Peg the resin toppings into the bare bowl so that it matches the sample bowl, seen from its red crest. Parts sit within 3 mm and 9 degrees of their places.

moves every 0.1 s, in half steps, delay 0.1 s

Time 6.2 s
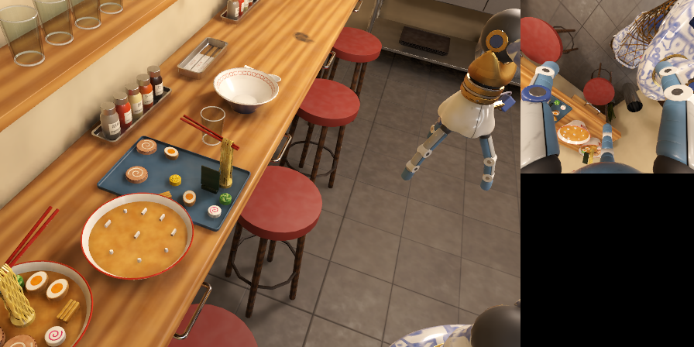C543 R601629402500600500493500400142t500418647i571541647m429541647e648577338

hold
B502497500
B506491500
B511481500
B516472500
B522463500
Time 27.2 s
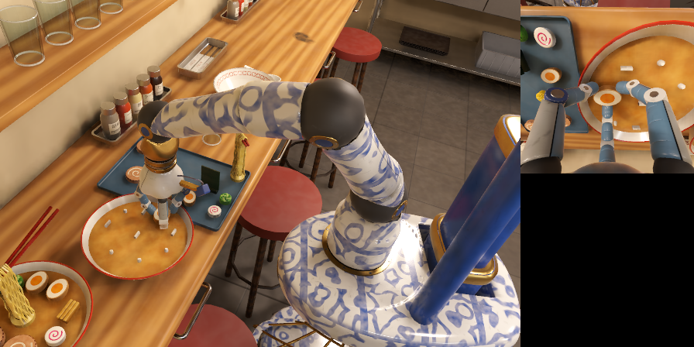C543 R471687410500600501423501436032t500477646i521511646m478513646e536588376

Ri501500500m499500500
Rt500499500i501501500m499501500
R500500500t500498500i502501500m498501500
R500498500t500497500i502502500m498501500
R500492500
R500486500t500498500i502502500
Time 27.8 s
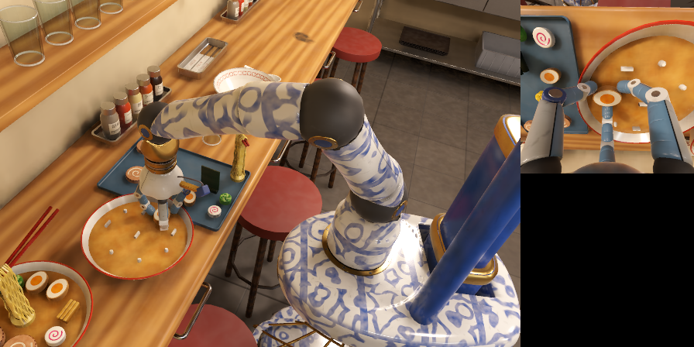C543 R471688410500600501423501436037t500474646i523512647m476514647e536588376

R500476500i502501500
R508468507500506500500t500499500
R545472542500536500500i501501500e530480507
R586484578498570501500t500499501e542472513
R607504594498586501500e536474518
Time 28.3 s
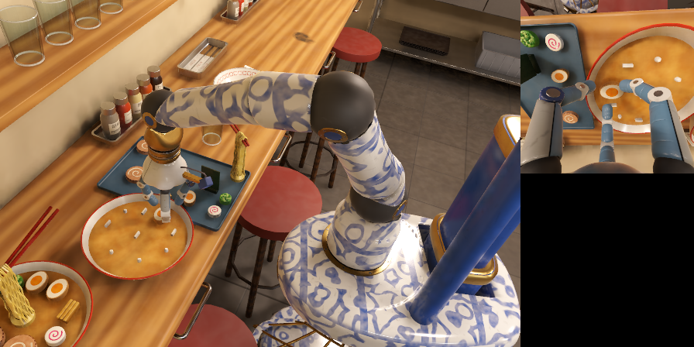C543 R475682413500600501417500444041t500472646i525514647m475515647e540585378

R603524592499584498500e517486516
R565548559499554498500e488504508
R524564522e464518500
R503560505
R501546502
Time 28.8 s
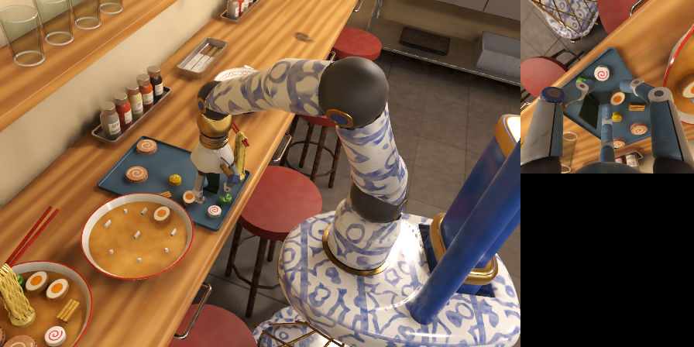C543 R495690430500600499400500496042t500471647i525515647m475515647e542583381

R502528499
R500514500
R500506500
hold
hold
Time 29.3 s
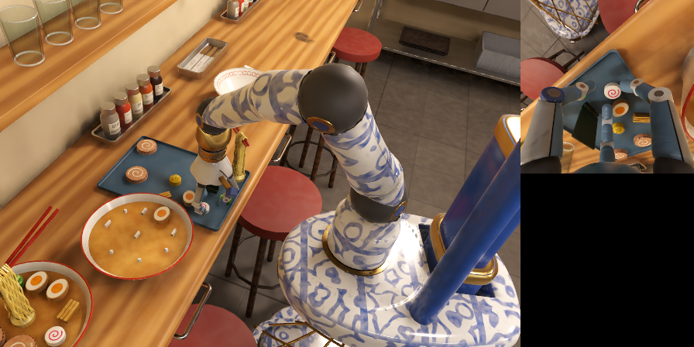C543 R494697430500600500400500496042t500471647i525515647m475515647e537586381

R500500500
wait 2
R486500507500538500500t500501500
R471500514500568500500i499499500m501499500
R476500510500552500500
hold
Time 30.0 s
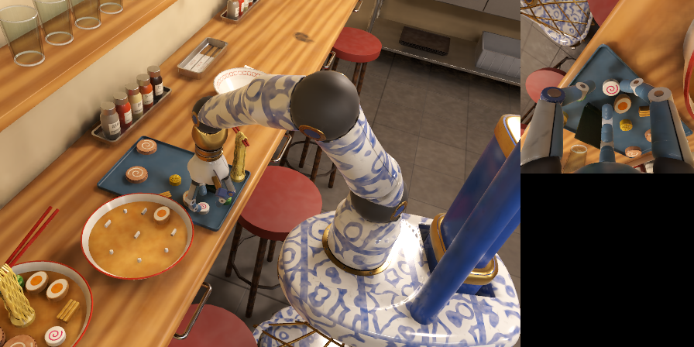C543 R492698432500600500402500521042t500472647i525515647m475515647e533589379

Re498506492
hold
hold
hold
R502518499
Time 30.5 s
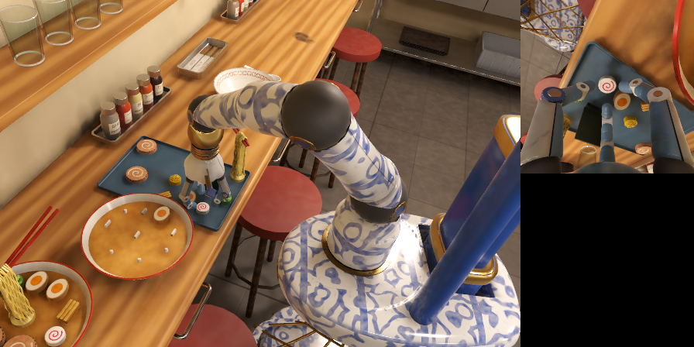C543 R490698432500600500404500529040t500472647i524514647m476514647e532591378

R501534497
R499532498
R500522500
hold
R501504502
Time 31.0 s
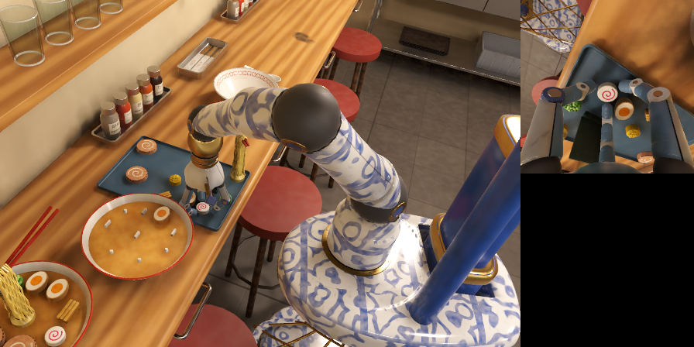C543 R491704432500600500404500529040t500472647i524514647m476514647e529593378

hold
R500500500
Rt500503500i498499500m502499500
Rt500505500i496498500m504498500
Rt500506500m504498500
Rt500505500i496498500m504498500
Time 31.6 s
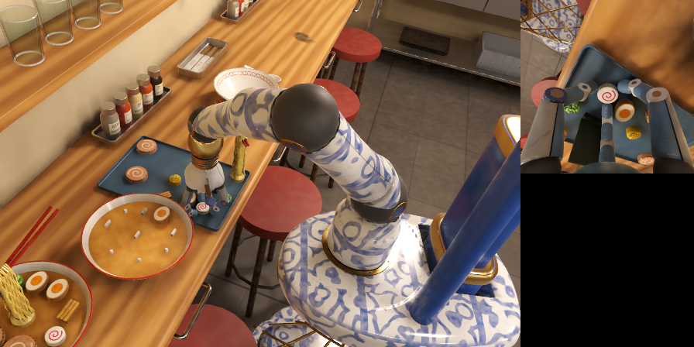C543 R491704432500600500404500529034t500475647i522513647m478513647e528593378

Rt500505500i496498500m504498500
Rt500506500i496497500m504498500
Rt500503499i497498499m503498499
Rt500505497i493496496m507496496
Rt500508496i488493494m512493494
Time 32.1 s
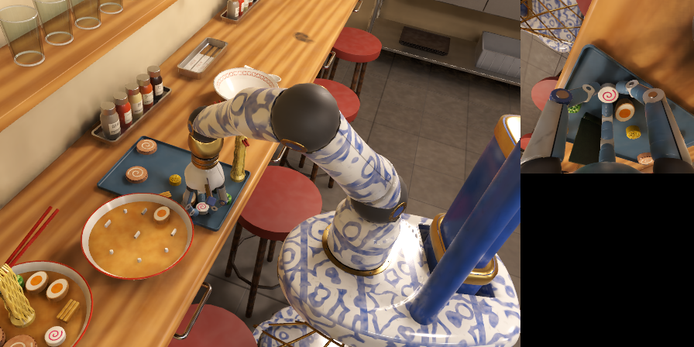C543 R491704432500600500404500529028t500479647i520512647m480512647e529593379

hold
Ri489494495
Ri489495495
hold
Rt500508496
hold
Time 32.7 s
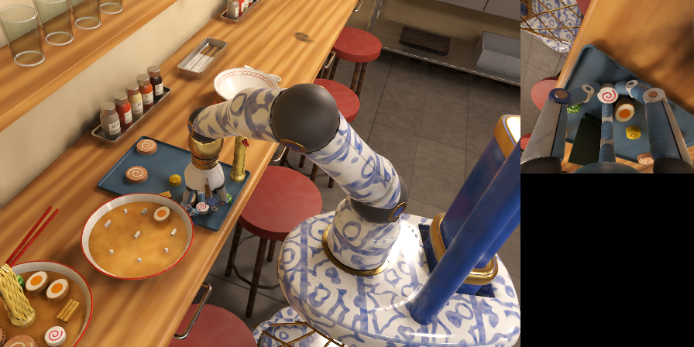C543 R491704432500600500404500529027t500480646i519511646m481511646e528593379

hold
R500494500
R500486500
R500472500
R500458500500498500500
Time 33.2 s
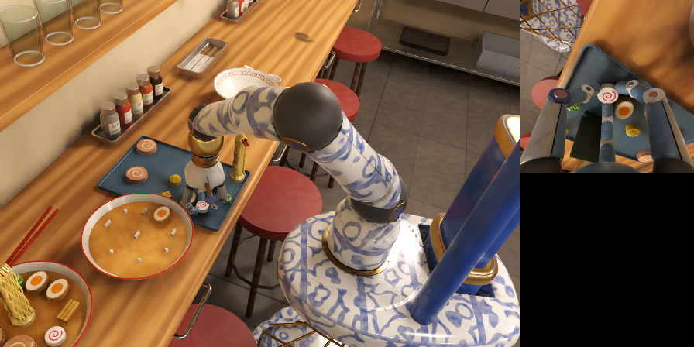C543 R491702432500600500404500529027t500480646i519511646m481511646e529592378

R497438495500488500500
R495424485500474500500e547470495
R489422470499452498500
R485432456501430497500
R482454451501418497500
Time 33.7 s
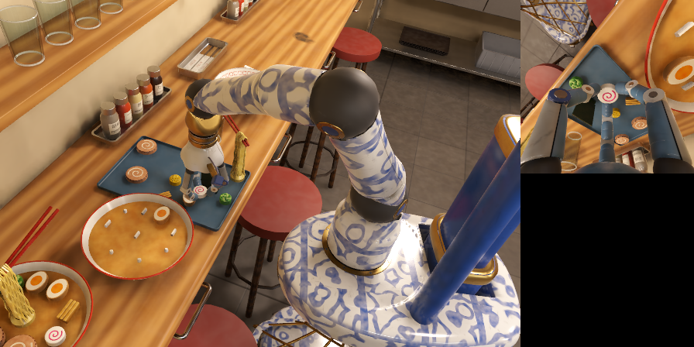C543 R489684427500600500400500503027t500480646i519511646m481511646e540585378

R482476446499412498500e532482515
R481492444499408498500e521488514
R481498444500408500500e513490513
R482500446498410501500e509492513
R481500444498410501500
